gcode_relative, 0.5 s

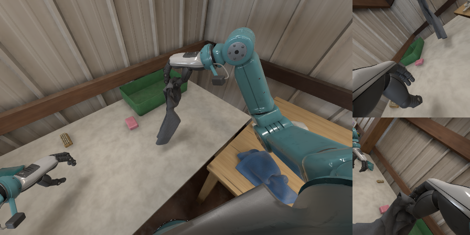R 489 -164 365, 27 26 -93, 67 64 38, 1, tips 16 42 123, 22 58 125, 4 57 125. L 435 264 143, 21 -15 -97, -79 56 -26, 41, tips 15 -19 125, 21 -74 125, 4 -74 125. Base. Head -22 48. Camera 118 -30 633, 62 -25 -74, -38 -93 0

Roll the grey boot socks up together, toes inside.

T1 G91 G1 X0.0 Y0.0 Z0.0 A0.0 B0.0 C0.0 S0.0
T2 G91 G1 X0.0 Y0.0 Z0.0 A0.0 B0.0 C0.0 S40.3
M100 (base) 1.0 -0.1 3.3
